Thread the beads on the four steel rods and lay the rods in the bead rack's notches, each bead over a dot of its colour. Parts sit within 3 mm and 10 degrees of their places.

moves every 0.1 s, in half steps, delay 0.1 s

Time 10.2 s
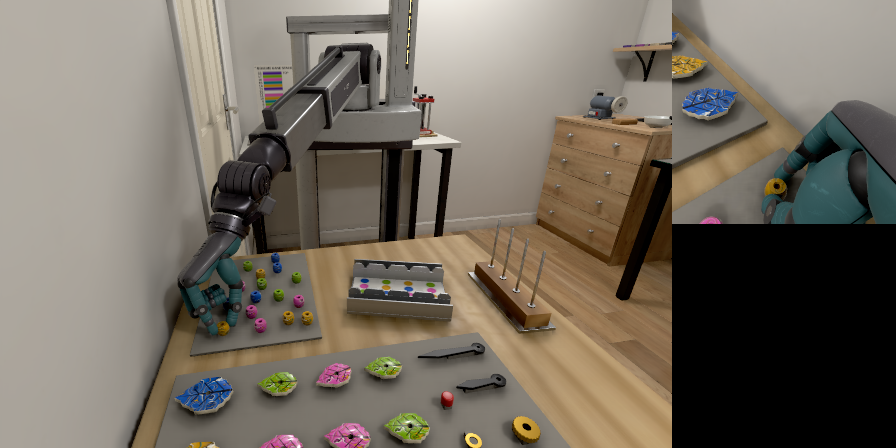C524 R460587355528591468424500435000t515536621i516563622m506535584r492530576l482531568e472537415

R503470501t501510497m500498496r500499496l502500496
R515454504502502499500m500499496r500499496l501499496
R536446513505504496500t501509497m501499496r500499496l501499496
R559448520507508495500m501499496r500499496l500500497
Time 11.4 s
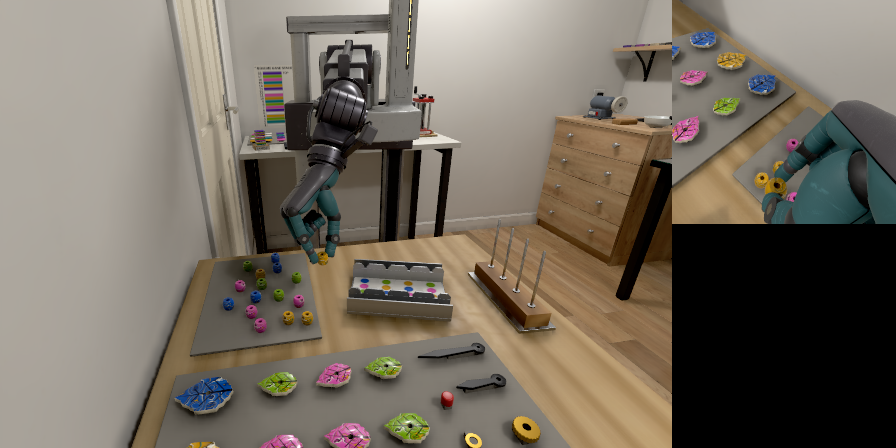C524 R500564370528592473413512453000t516537621i516564622m507532571r492528565l483531557e508514424

R595478533503514501500m500501499r500501498
R595476533501514502500
R593476534502514504500
R593478534500512504500
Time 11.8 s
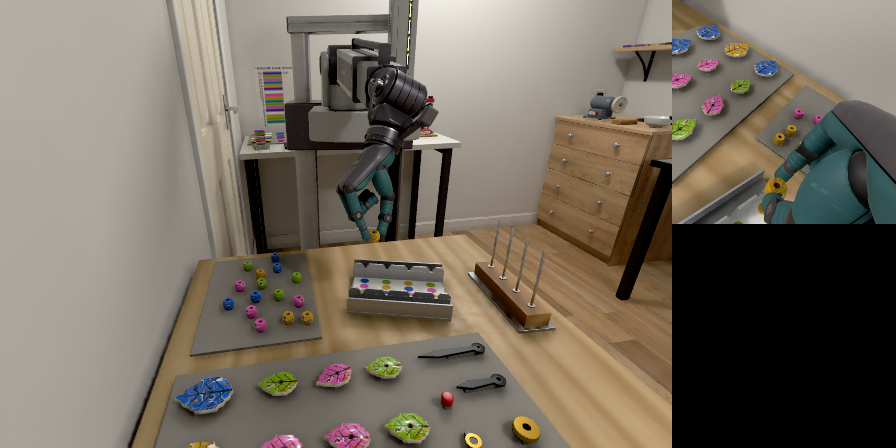C524 R521559378523593471408511463000t516537621i516564622m507533570r492529564l483531557e528509430

R595480533497512503500
R595480533497514503500
R595480533495514504500
R597482534495512504500
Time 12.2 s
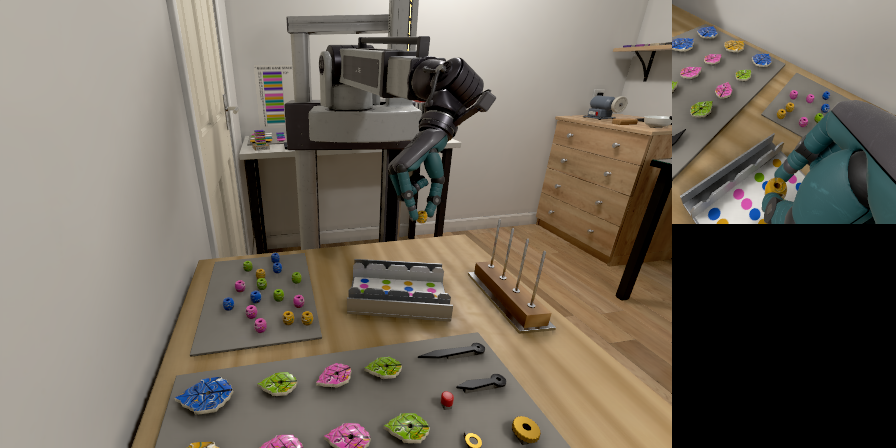C524 R542554386516593467404507473000t516537621i516564622m507533570r492529564l483531557e549506436

R596484535493512505500
R593486534493512505500
R590490531494512502500
R582492528496510502500
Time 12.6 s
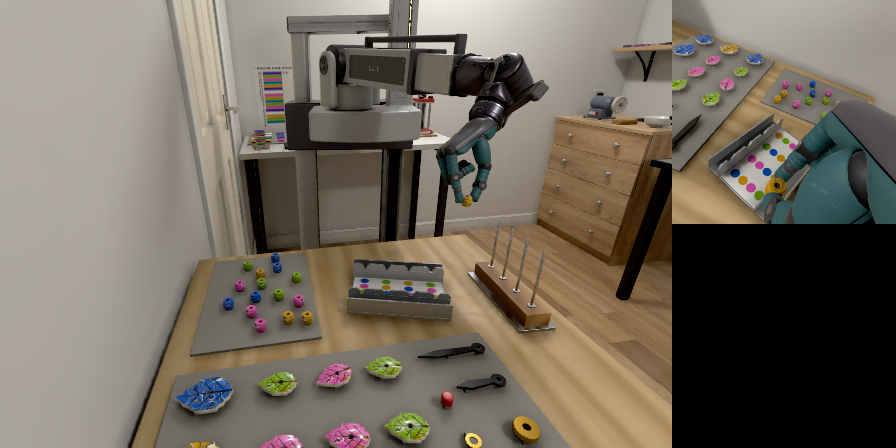C524 R563550394509591460402502482000t516537621i516564622m507533570r492529564l483531557e570505443

R567494524496508502500
R548498516498506501500
R531500511500504500500
R518500505500502500500
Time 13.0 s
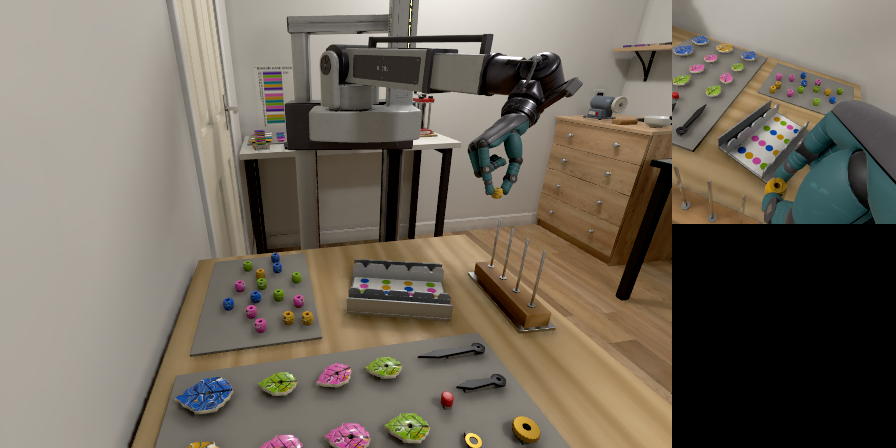C524 R576549398505590457401500488000t516537621i516564622m507533570r492529564l483531557e585505446

hold
hold
hold
R494510481
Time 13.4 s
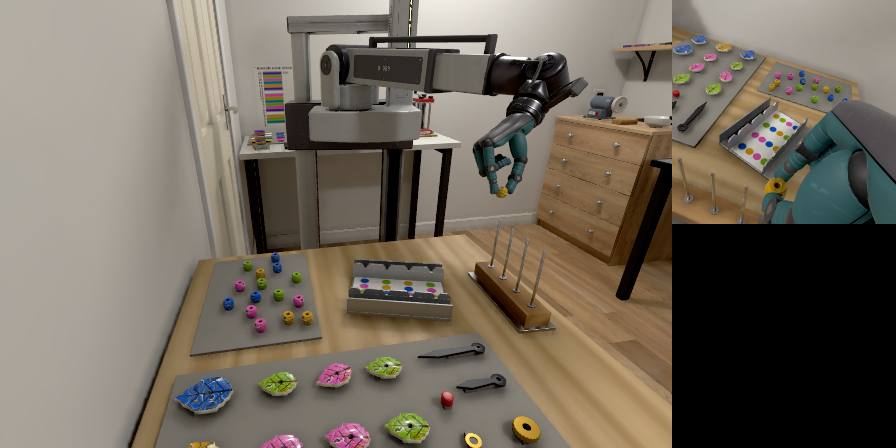C524 R578549399505590457401500489000t516537621i516564622m507533570r492529564l483531557e588505447

R490522467
R489526464
R491524469
R494522481
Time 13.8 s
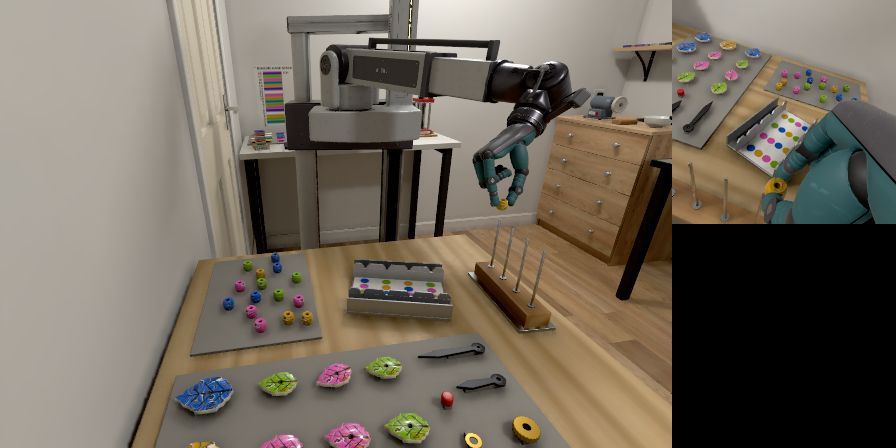C524 R576553393505590457401500489000t516537621i516564622m507533570r492529564l483531557e587508442

R496524491
R497530497
R497538499
R497552499
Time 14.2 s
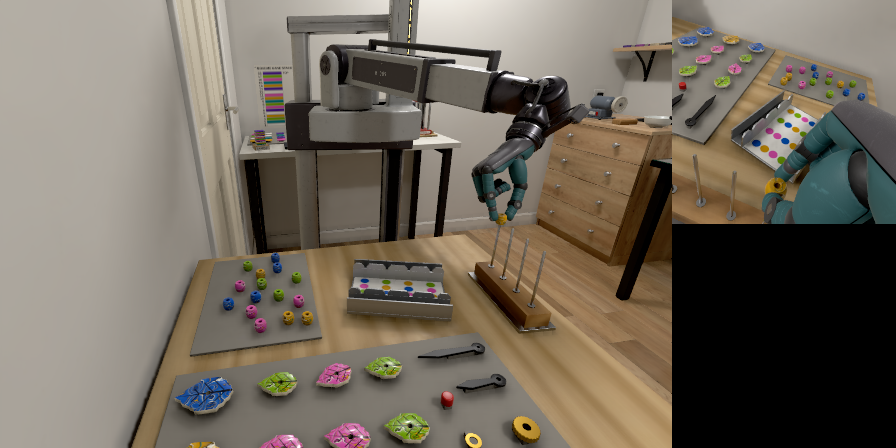C524 R576560391505590457401500488000t516537621i516564622m507533570r492529564l483531557e587513440

R497566499t501507498i502490498
R497568499
R499562498
R499548498t501509497i501491498
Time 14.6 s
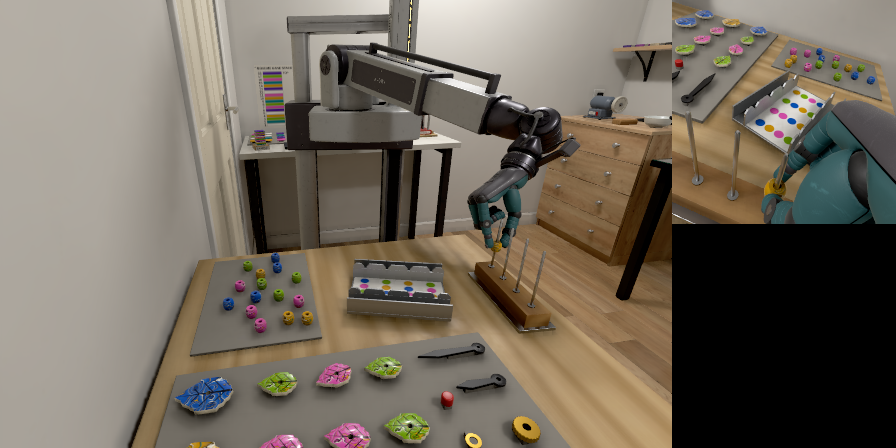C524 R576575391505590457401500488000t515536621i516563622m507533570r492529564l483531557e587527439

R497532499
R498516501
hold
hold
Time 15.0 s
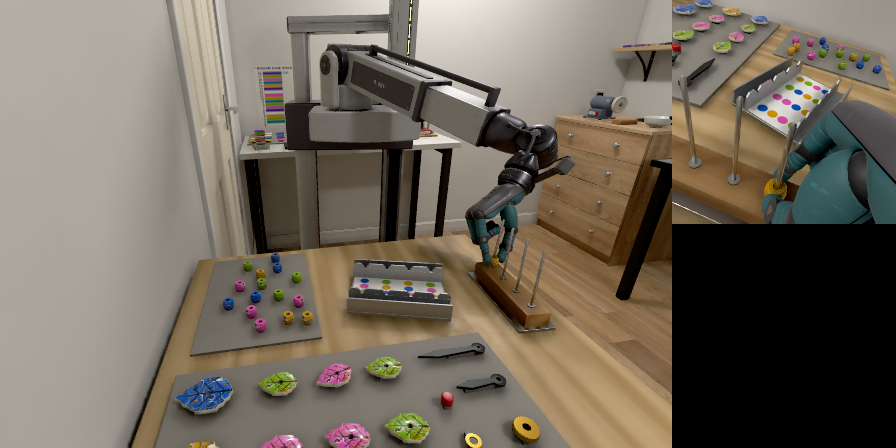C524 R576580391505590457401500488000t515536621i516563622m507533570r492529564l483531557e587531439

hold
Rt501505499i500495499
Rt500499500i500499500r500500499
Ri500501500r500500501
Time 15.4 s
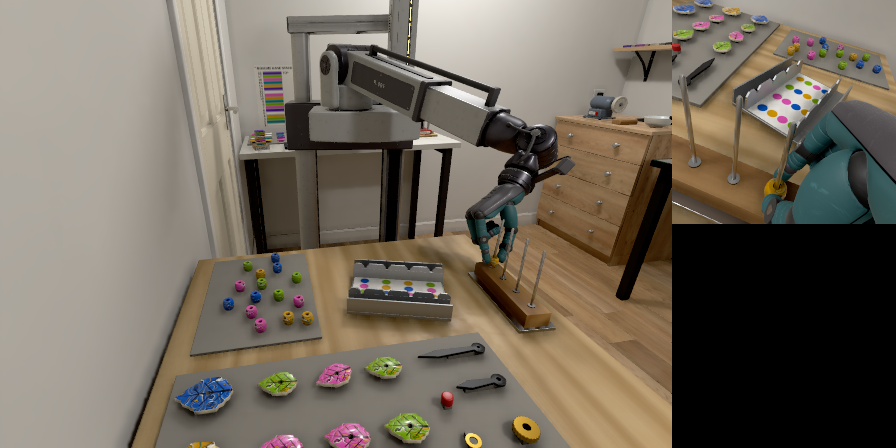C524 R576580391505590457401500488000t515536622i516564622m507533570r492529564l483531557e587531439

Rr499500500
Rt500499500i500501500r500500499
Rr500500499
Rt500496500i500504500
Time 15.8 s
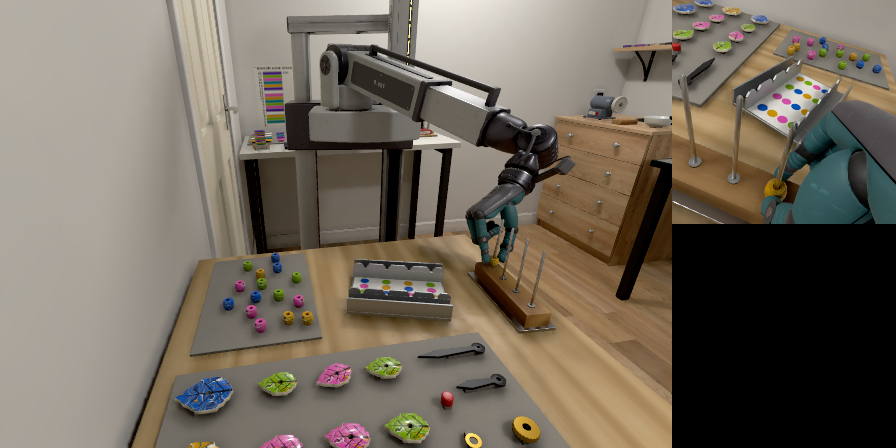C524 R576580391505590457401500488000t515534622i516565623m507533570r492529564l483531557e587531439

Ri500503500
Rt500495500i500503500m500500504r500500503l500500504
Rt500495500i499502500m500501505r500499505
R493492505t500495500m499502511r499501508l500500509
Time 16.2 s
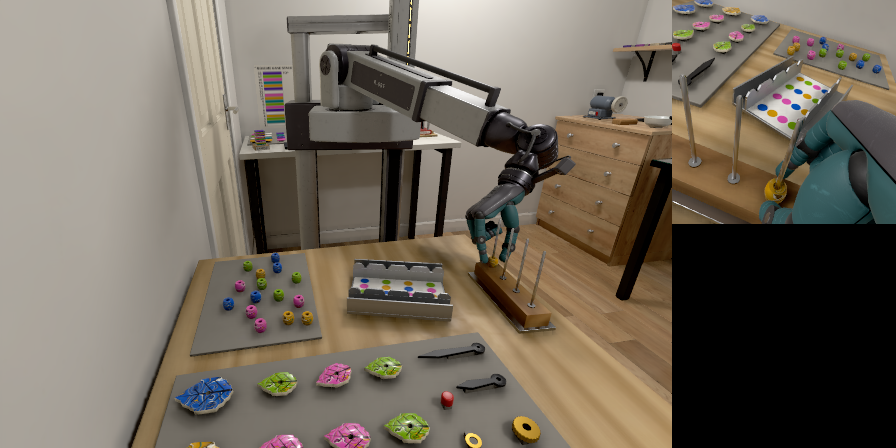C524 R576580391505590457401500488006t515530622i516569623m507533572r493528566l483531559e587530439

R487480516502498499500m499501506l500500505
R467472521505494496500r499501504l500500506
R439474515510486493500m500501503r500501503l500500504
R415480504512480493500r500501503l500500504
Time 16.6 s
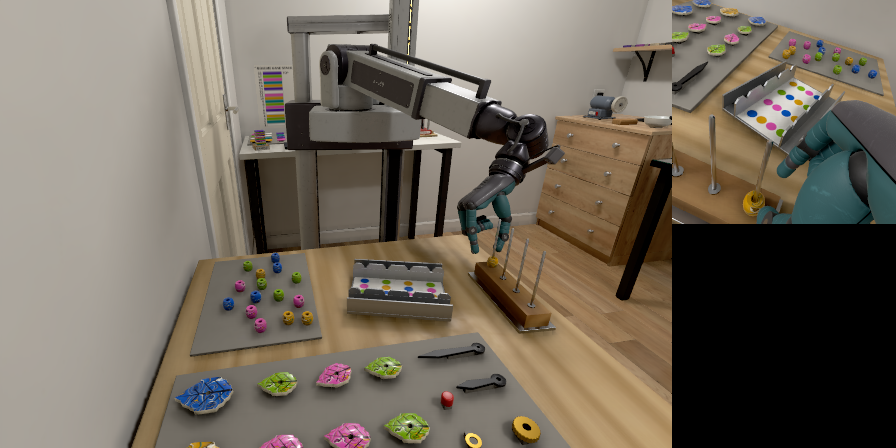C524 R571575395508591460401502485011t515526622i515570623m506534579r492529574l482531566e583527442

R401488493511476491500m500501503r500501502l500501502
R396494486509476492500m500501503r500501502l500501502
R394496482506478493500m500501503l500501502
R394496482501480493500m500501503l500501502
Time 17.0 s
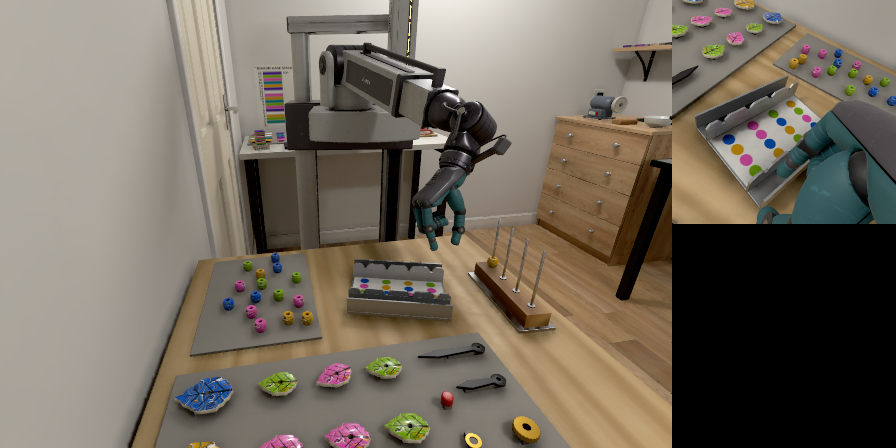C524 R547573393521593471406511466012t515526622i515570623m506535584r492531578l482532569e553520443

R395494480499482494500m500501503
R395496480497484497500
R397498479496484500500
R397502479496484500500
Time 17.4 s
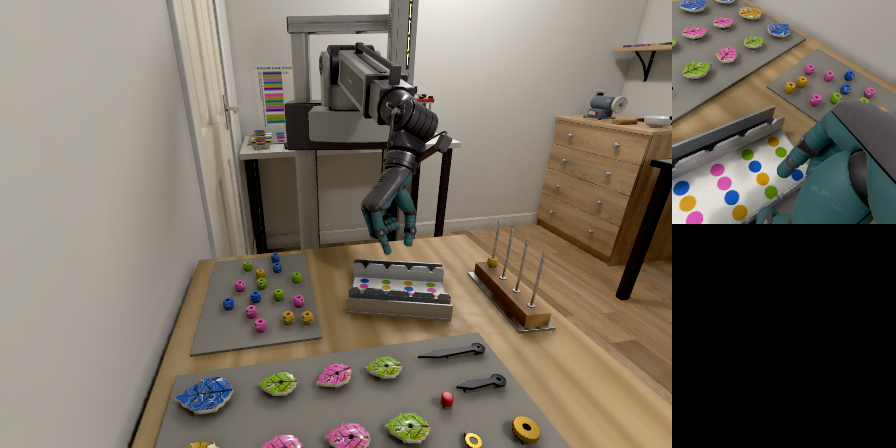C524 R528572390527592473412513455012t515526622i515570623m507536587r492531578l482532570e536519443

R396508477494484501500
R398512476493486503500
R400516475493488503500
R403520477491488504500
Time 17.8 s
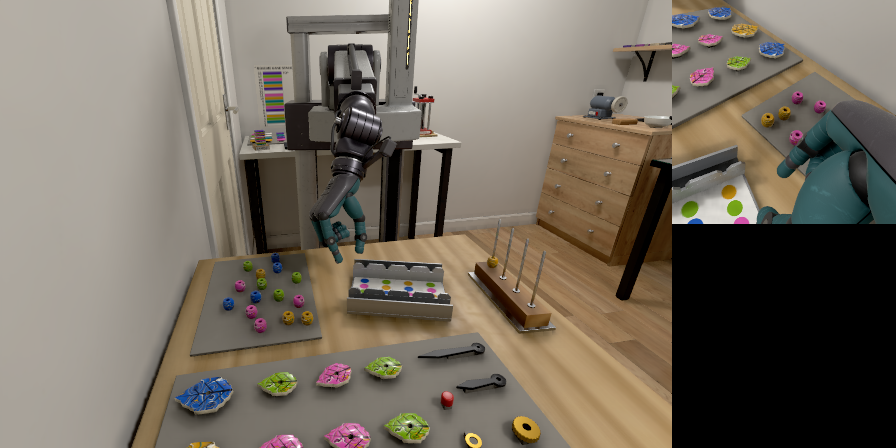C524 R506574385530591472418510444012t515526622i515570623m507536587r492531578l482532570e515521442

R407520477492488506500
R419518478492490508500
R433518481492492508500
R451516486493494505500
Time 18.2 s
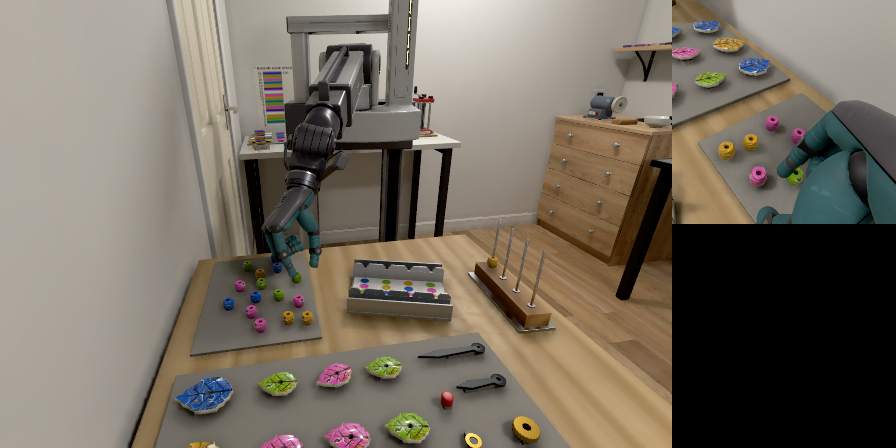C524 R487578380529591470423504437012t515526622i515570623m507536587r492531578l482532570e497526439

R467510490497498503500
R480506493499500503500
hold
hold
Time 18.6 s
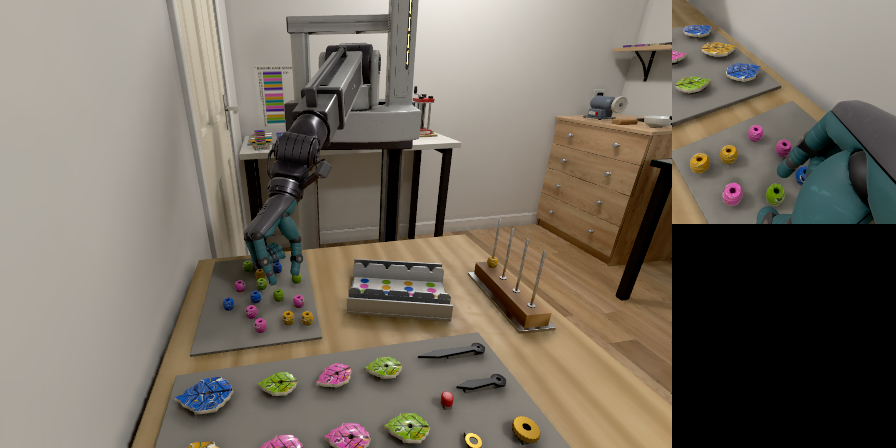C524 R480580378528591468424500435012t515526622i515570623m507536587r492531578l482532570e491529438

hold
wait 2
R502500499
hold
hold
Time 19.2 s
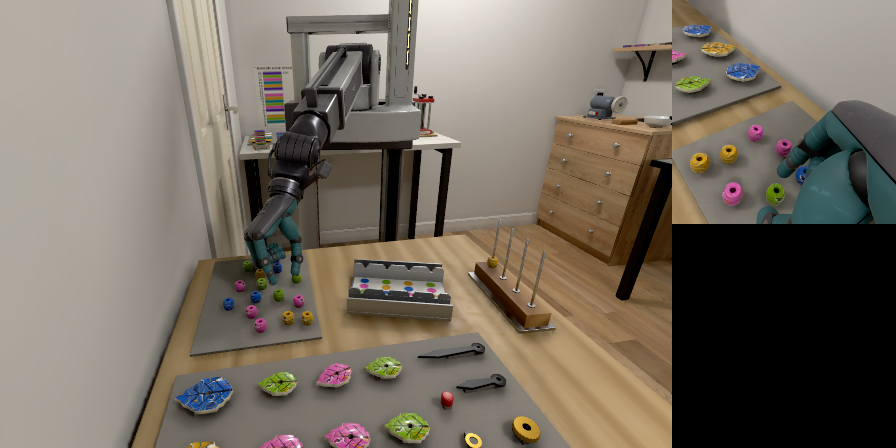C524 R480580378527591468424500435012t515526622i515570623m507536587r492531578l482532570e491530438

hold
R493512494
R487524490
R487528490
R490526491498500501500
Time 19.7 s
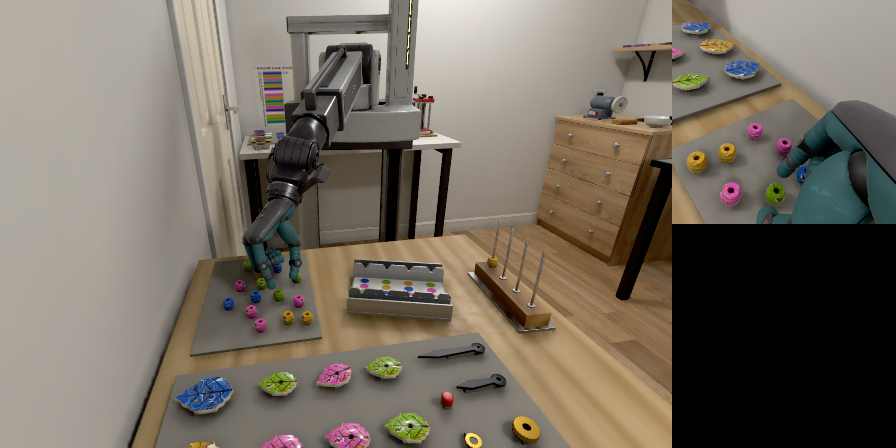C524 R479582378527591468424500435012t515526622i515570623m507536587r492531578l482532570e490532437

R494520496
R497516499
R499510498
hold
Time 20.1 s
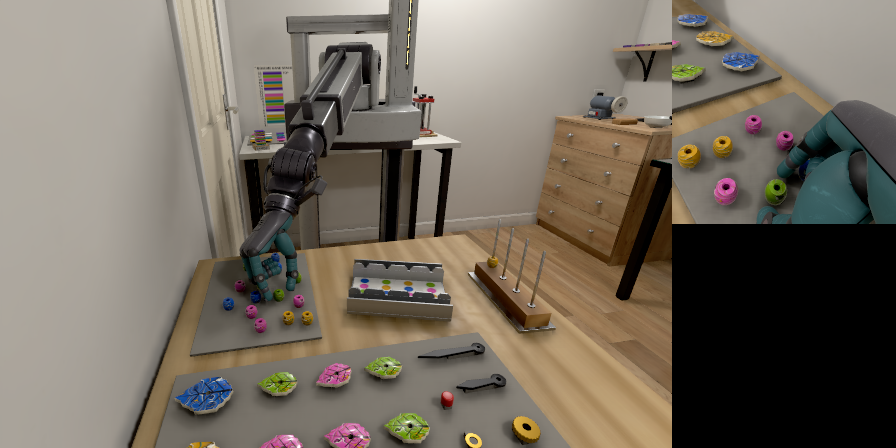C524 R478587377527591467424500435012t515526622i515570623m507536587r492531578l482532570e489536436

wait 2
Rt501503500
Rt500506500i500496500
Rt500509501i500493500
Rt500503500i501491499
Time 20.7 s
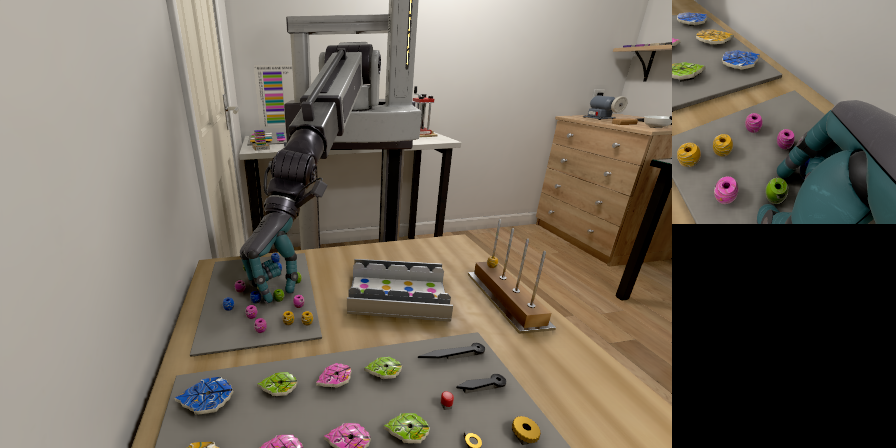C524 R478587376527591467424500435009t515528622i515569623m507536587r492531578l482532570e489536436

Rt500504500i500497500
Rt500501500i500501500
Rt501505499i500499500m500500499r500500499
Rt501508497i501492499m500499496r500499497l501500497
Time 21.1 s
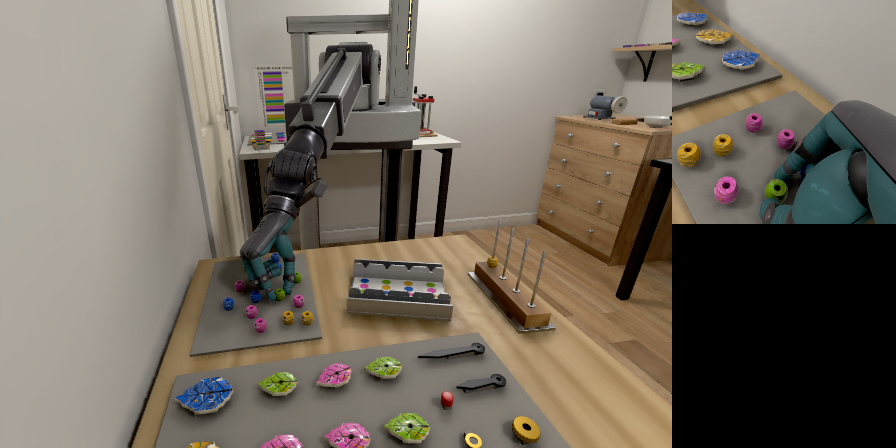C524 R478587376527591467424500435002t515533622i515564622m506536587r492531578l482532570e489536436

Rt501511496i502488498m500498496r500499496l502499496
Rm500498496r500499496
R500490500t501513496i502489497m500498496r500499496l502499496
R502472499m500498496r500499496l501499496
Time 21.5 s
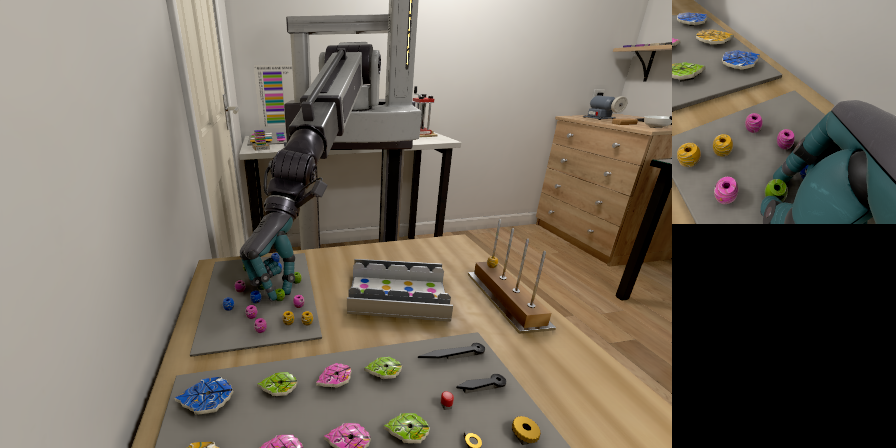C524 R478587376527591467424500435000t515534622i516561622m507535583r492530575l483531567e489536436

R513456501502502499500m500499496r500499496l501499496
R534446503505504496500i501488497m500499496r500499496l501499496
R557446506508508494500m500499496r500499496
R577454508508510494500m500499496r500499496l500500498
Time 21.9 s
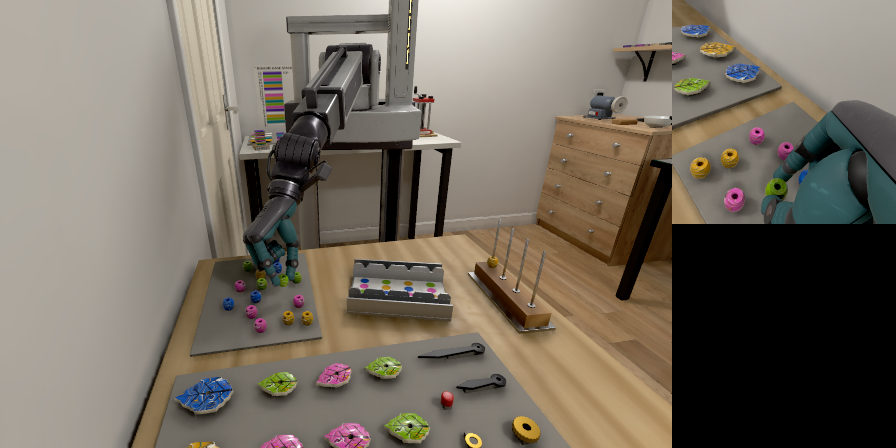C524 R481579377528591468423502437000t515535622i516562622m507533578r492529571l484530561e492528437

R589462510508512494500m500499496r500499496
R594466510509514496500
R594470510507516497500m500500497r500500497l500501499
R594472510506516498500
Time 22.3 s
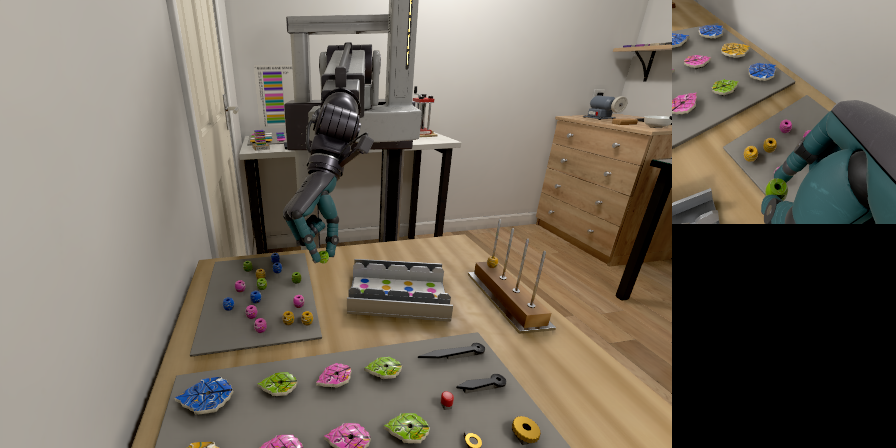C524 R500569379528592471417508445000t515535622i516562622m507532573r492528567l483530559e509519436

R596472511504516500500
R596474511503518501500m500500498r499501498l501501499
R596474511501518502500
R596474511499516503500
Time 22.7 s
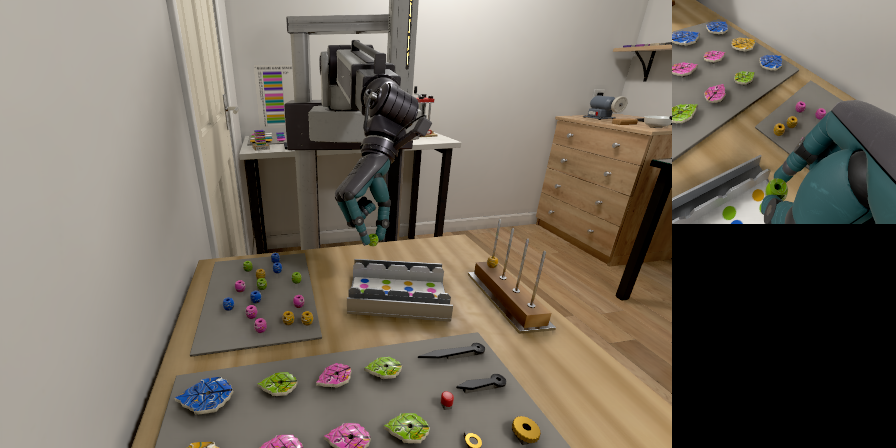C524 R521563382524592470410509457000t515535622i516562622m507532571r492528565l483531557e529513437

R597478513497516503500
R597480513497518503500
R596480511495518504500
R596482511495518504500
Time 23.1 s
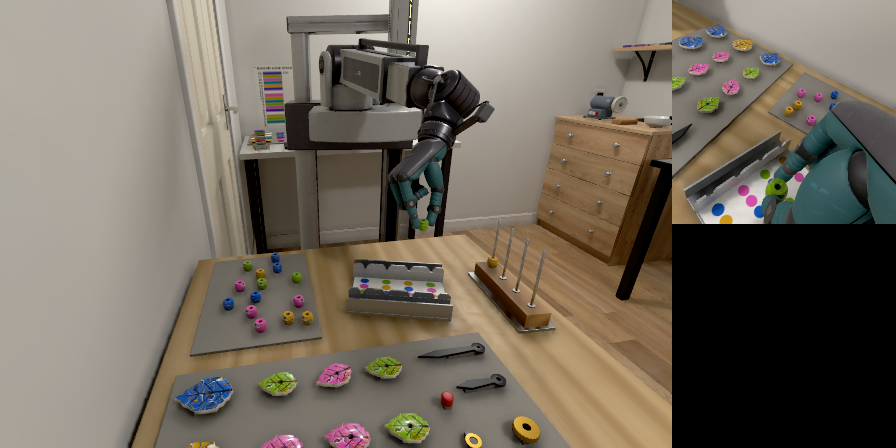C524 R543558385517592465405506469000t515535622i516562622m507532570r492529565l483531556e552509438

R594486512495516504500
R590490511494514502500
R580492509496512502500
R564494507498510501500
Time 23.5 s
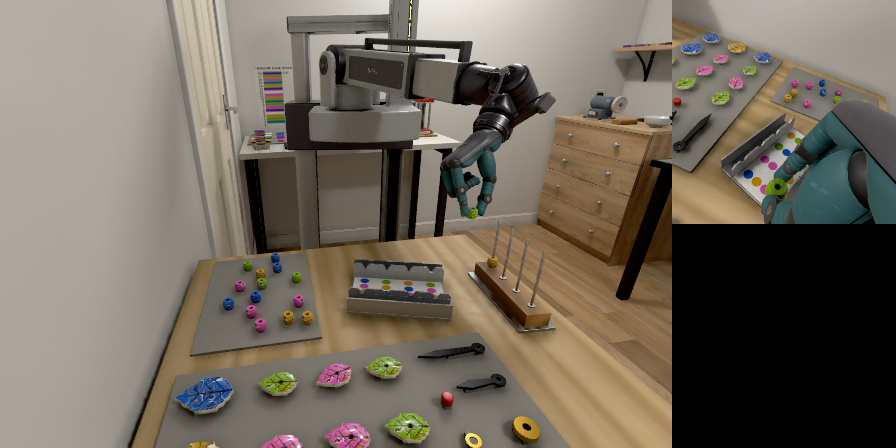C524 R564554388509591459402501482000t515535622i516562622m507532570r492529565l483531556e574508438

R548498505498508501500
R532500504
R518500501500502500500
hold
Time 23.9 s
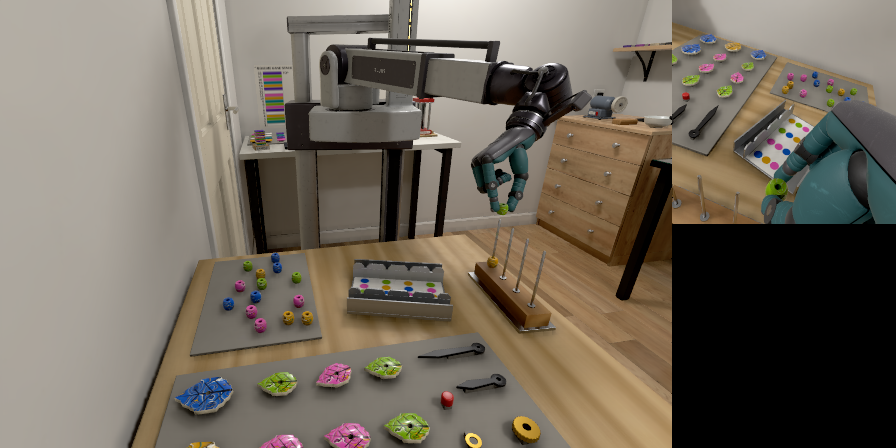C524 R575554389505590457401500488000t515535622i516562622m507532570r492529565l483531556e586508438

hold
hold
hold
hold
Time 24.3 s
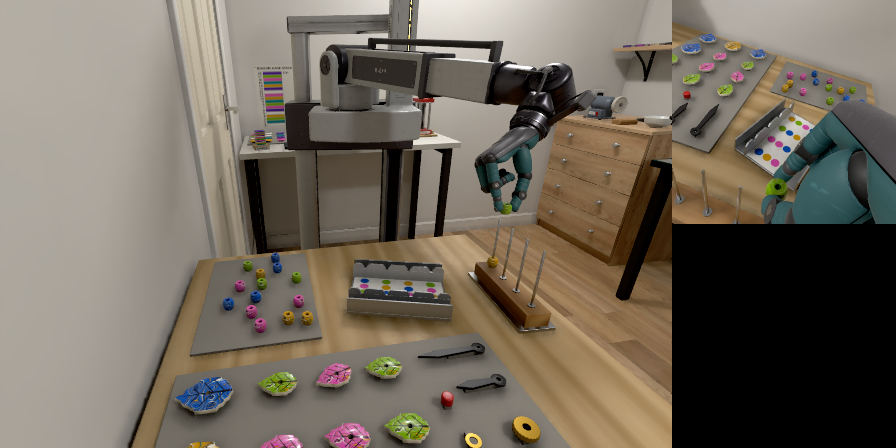C524 R576554389505590457401500488000t515535622i516562622m507532570r492529565l483531556e587508438

R497500497
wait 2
R497498499
hold
R496502500
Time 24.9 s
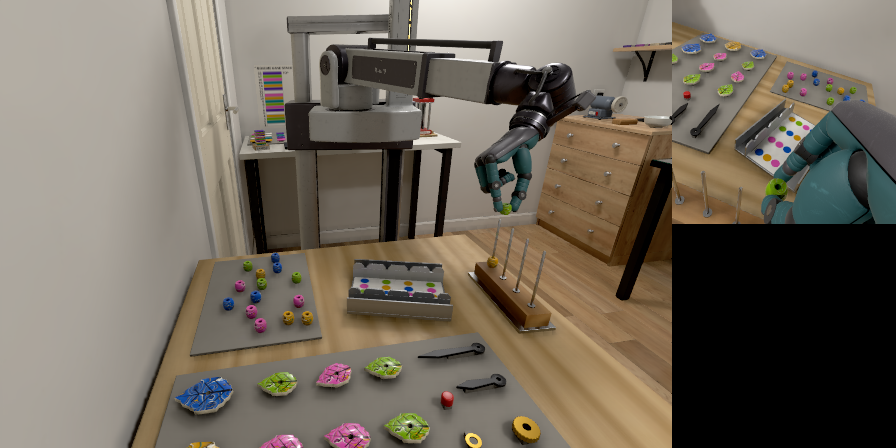C524 R576553389505590457401500488000t515535622i516562622m507532570r492529565l483531556e587508438

R495508504
R494514511
R495518509
R497522503
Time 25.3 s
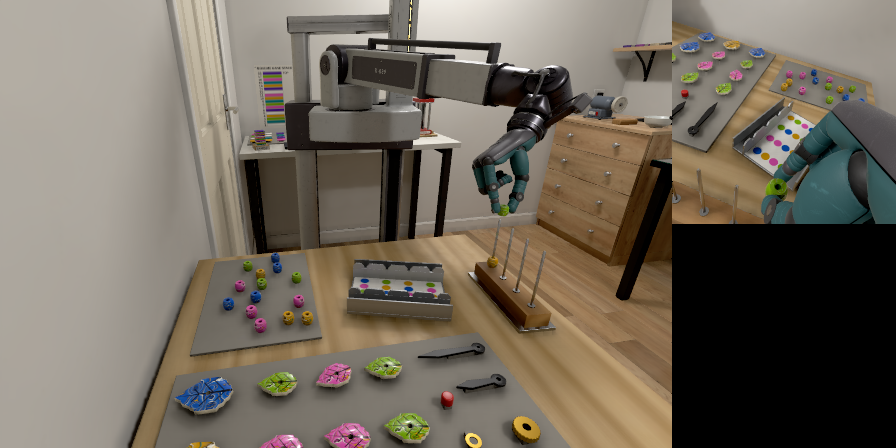C524 R575555390505590457401500488000t515535622i516562622m507532570r492529565l483531556e586510439

R497526499
R497532499
R497544499
R499554498
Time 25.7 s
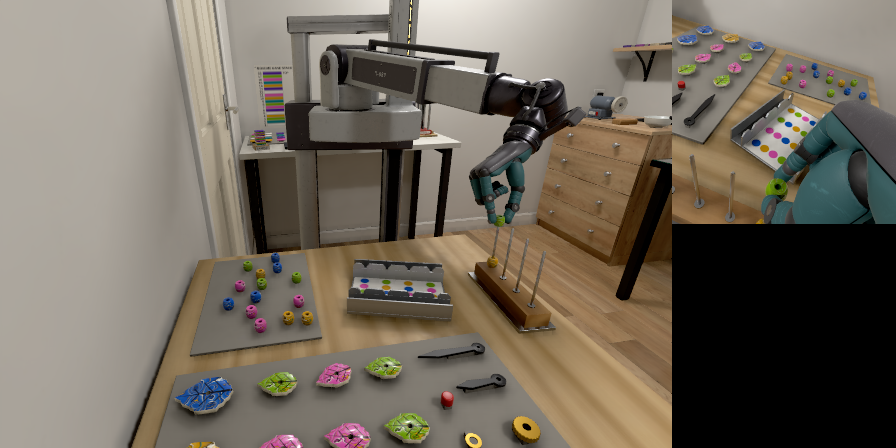C524 R575561391505590457401500488000t515535622i516562622m507532570r492529565l483531556e586515440

R499556498
R497550499
R497538499
R497526499
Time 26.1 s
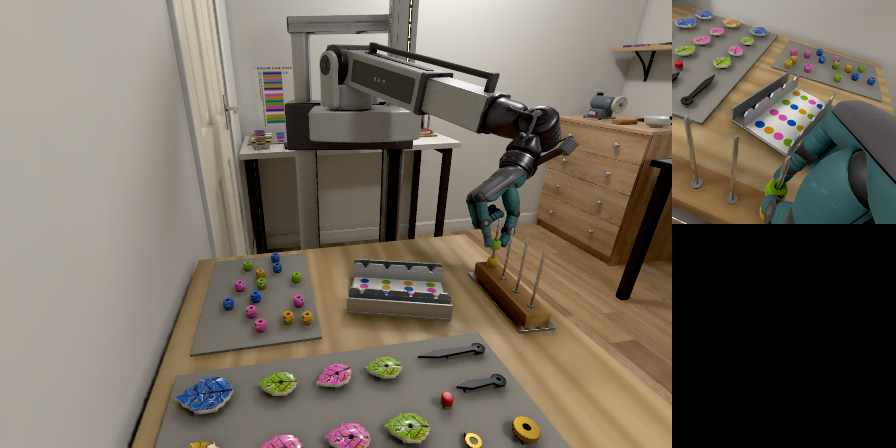C524 R575573391505590457401500488000t515535622i516562622m507532570r492529565l483531556e586524439

R497512499
R497504499
hold
hold
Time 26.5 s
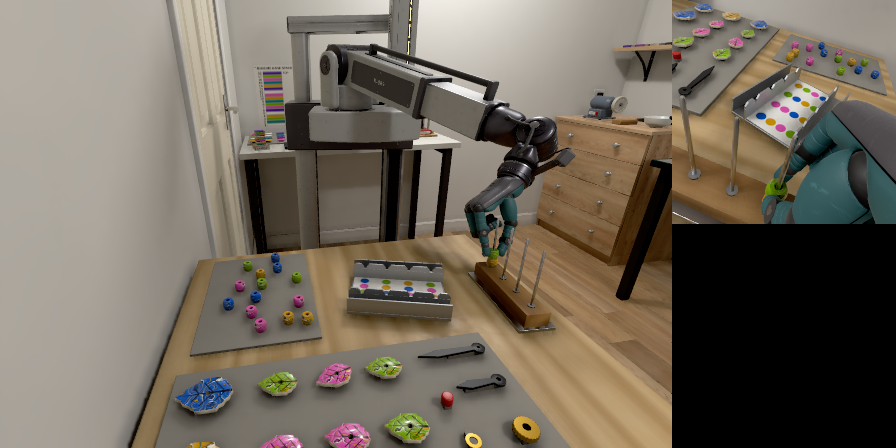C524 R575576391505590457401500488000t515535622i516562622m507532570r492529565l483531556e586527439

Rt501509497i501491498r500500499
Rt500503499i500497499l500500501
Rt500499500i500501500r499500500l499500500
Rr499500500l501500500
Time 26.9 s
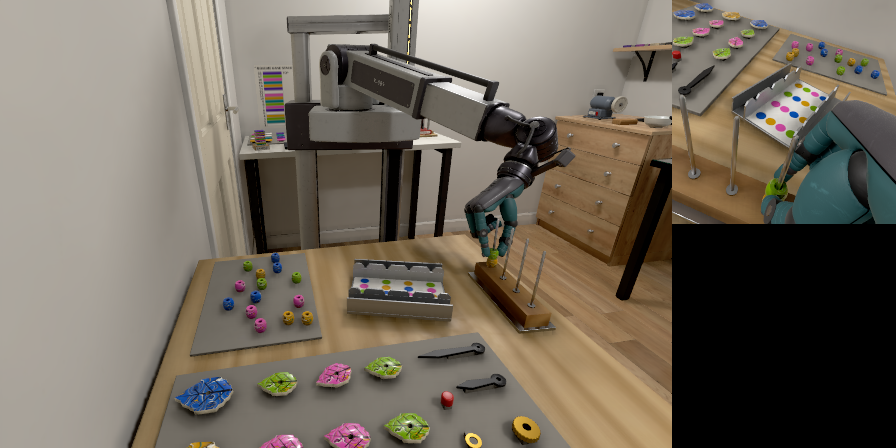C524 R575576391505590457401500488000t515535622i516563622m507532570r492529565l483531557e586528439

Rt500499500r500501500l501500500
Rt500499500i500501500r501500500
Rt500497500i499503501
Rt500492500i499507501m500500504r500500503l500500502
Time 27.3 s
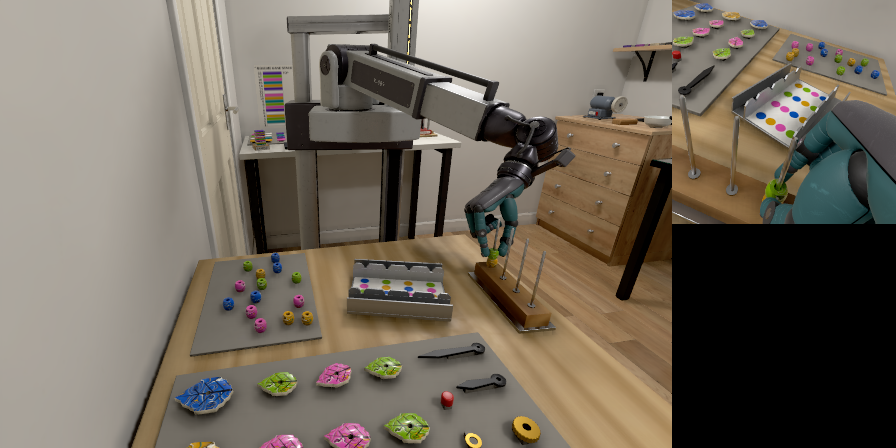C524 R575576391505590457401500488000t515533622i516565622m507532570r492529565l483531556e586527439

Rt500493500i499505501m500501507l500500508
Ri500502500m500500509r499502509l500499508
Rm500503510l500500506
Rm500502506r499502506
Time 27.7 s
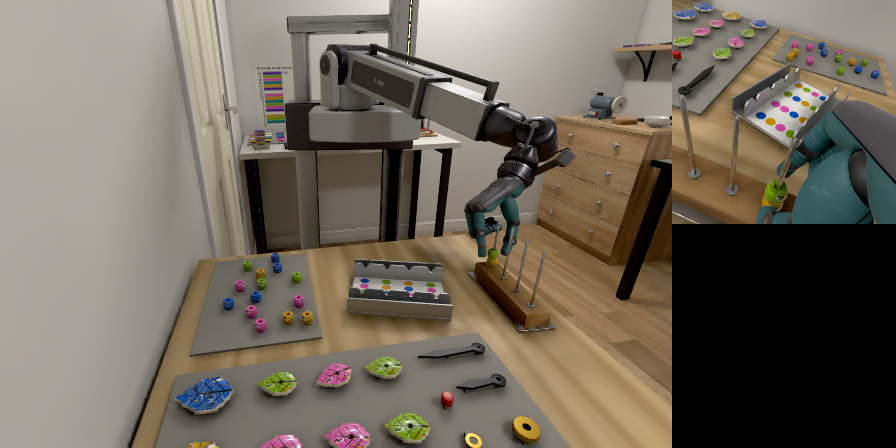C524 R575576391505590457401500488010t515526622i515570623m507532578r492530572l483530563e586527439

R496498502m500501503l500501502
R491486510502500499500m499501503r500501503l499502506
R480474519504496498500r500500502
R450476511507488497500m500501503l500501502
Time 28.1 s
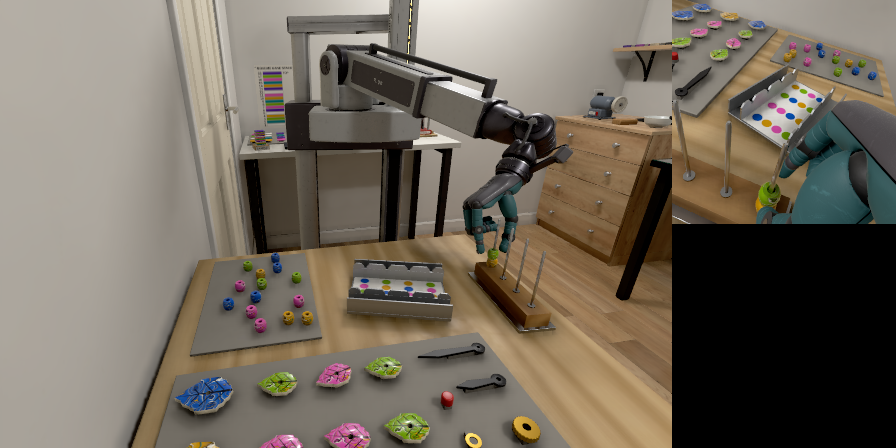C524 R574574393506591458401500488011t515526622i515570623m506535584r491531577l482532568e585526440

R421482495510482493500m500501502l500500501
R406492479512478493500m500501502
R398500470510476493500
R395504469508478494500
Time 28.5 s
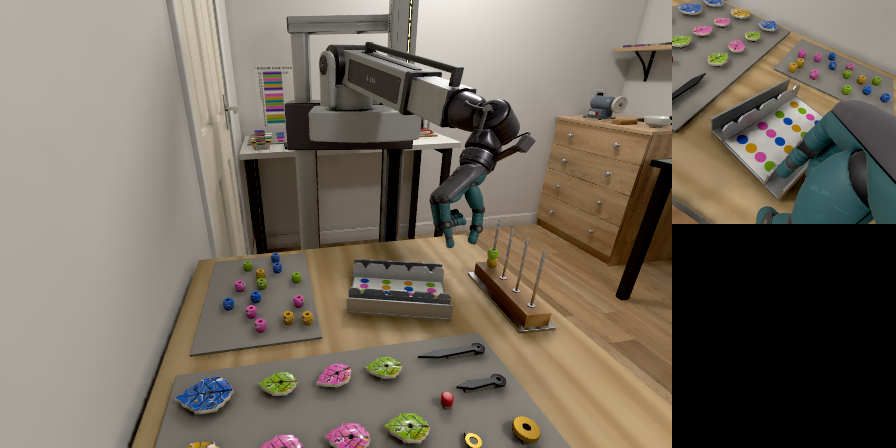C524 R557571391515593467404506474012t515526622i515570623m506536587r491531578l482532570e568520441

R394504472504478494500
R397504473502480495500
R396506475500480496500
R396508475497482497500
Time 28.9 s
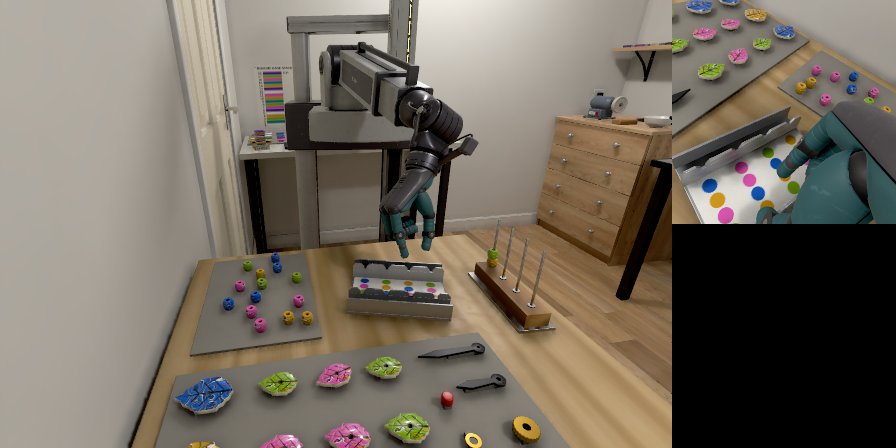C524 R535572385524593474410511459012t515526622i515570623m506536587r491531578l482532570e544519438

R396510475495482498500
R398514474493482499500
R399516474490484502500
R402518475489486505500
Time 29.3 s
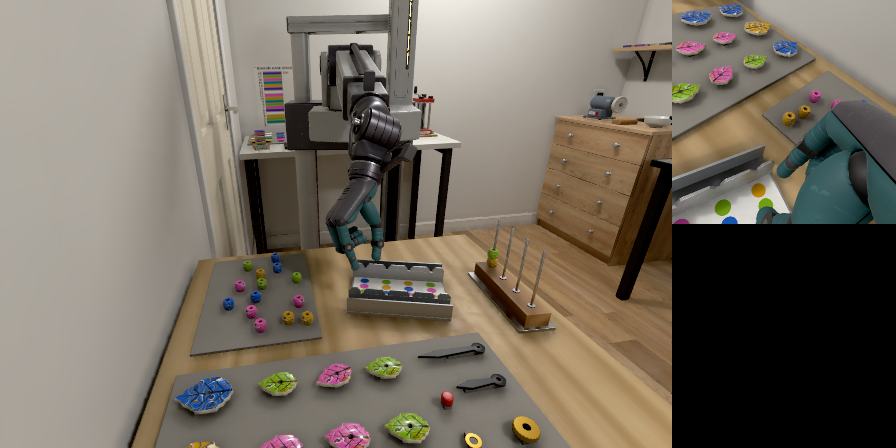C524 R513575380529592474417511446012t515526622i515570623m506536587r491531578l482532570e521522436

R409518476489486505500
R423518479489488505500
R438516483492492506500
R456512489493496505500
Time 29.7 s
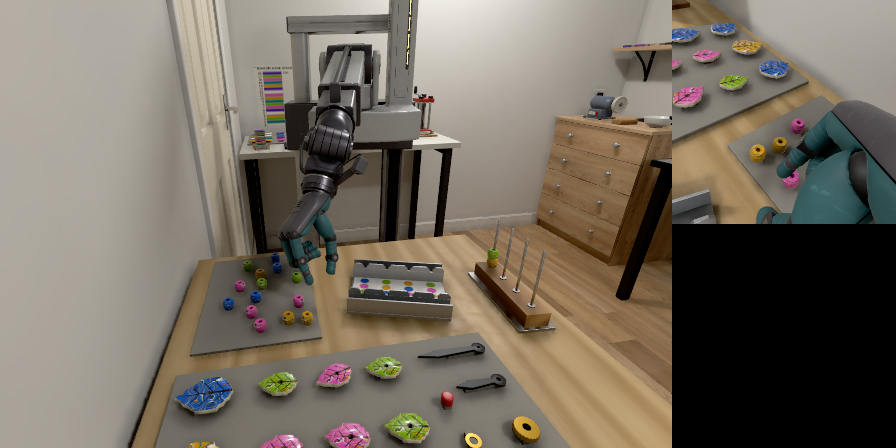C524 R494578375529591470422504437012t515526622i515570623m506536587r491531578l482532570e503527435

R473506492495498504500
R488502497
R495502498
R499502498500500500500
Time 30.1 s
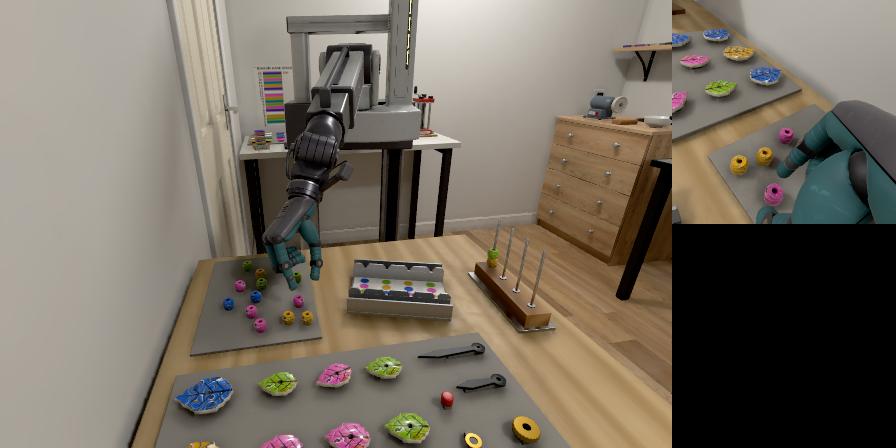C524 R489579374527591468423500436012t515526622i515570623m506536587r491531578l482532570e498529434

hold
R499502498
R493512494
R489522490
R490526491
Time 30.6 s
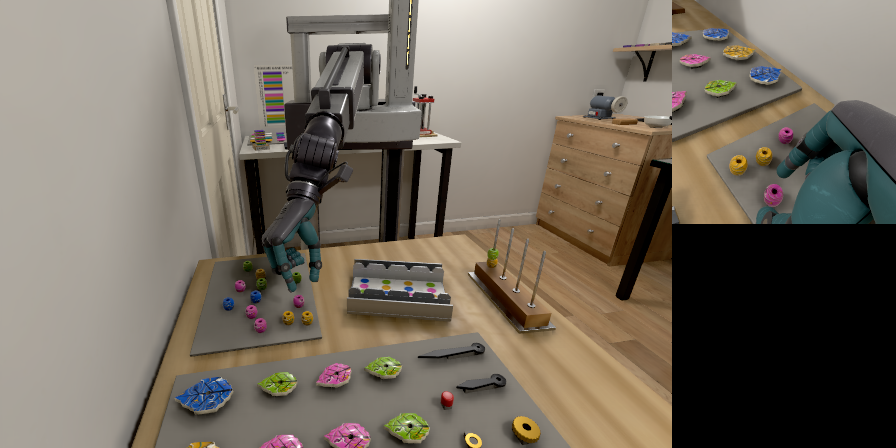C524 R488581374527591468423500436012t515526622i515570623m506536587r491531578l482532570e498531434

R493526494
R496522495
R497516497
R499510498
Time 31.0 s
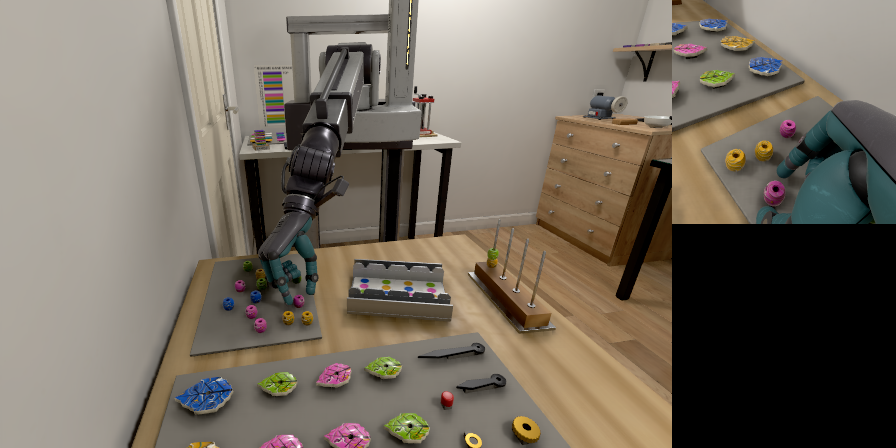C524 R487586372527591468424500436012t515526622i515570623m506536587r491531578l482532570e496535432

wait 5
R500500500
hold
R500500500
hold
hold
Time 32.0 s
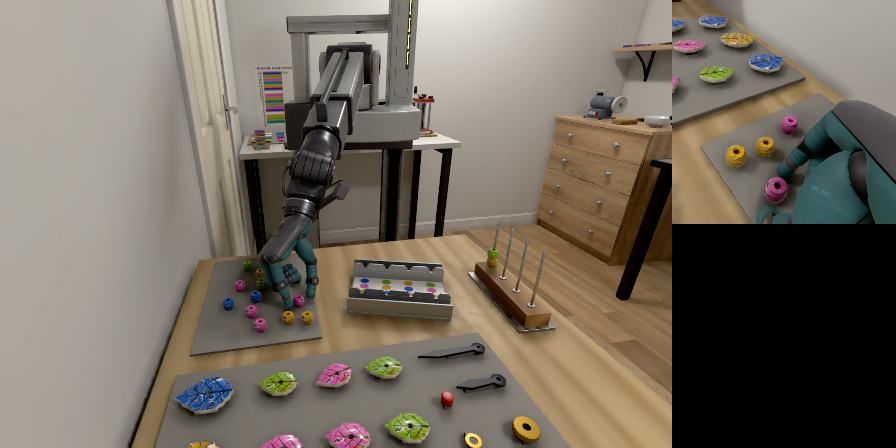C524 R487587372527591468423500436012t515526622i515570623m506536587r491531578l482532570e496536432

Rt500504500i500498500
Rt500507500i500494500
Rt500505500i501491499
Rt500505500i500496500
Rt500504500i500496499
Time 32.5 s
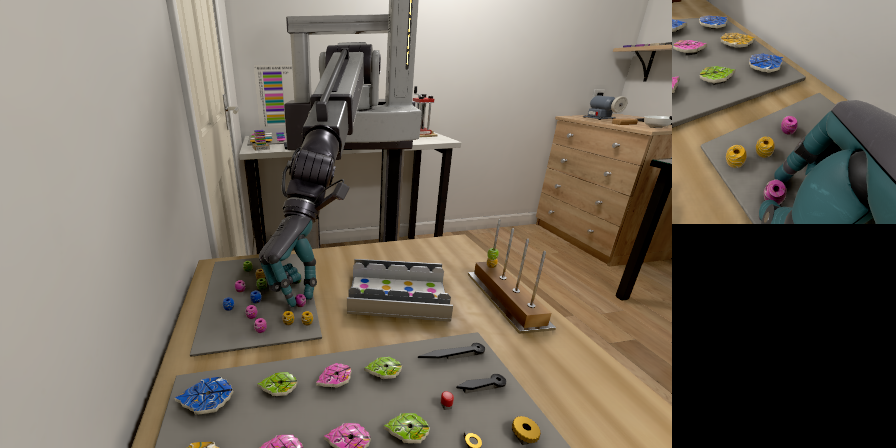C524 R487587372527591468423500436003t515531622i516563622m506536587r491531578l482532570e496536432

Rt500502499
Rt501505498i501492499m500500498r500500498l501500499
Rt501510496i502489497m500498496r500499496l502499496
R500490500t501511496i502488497m500498496r500499496
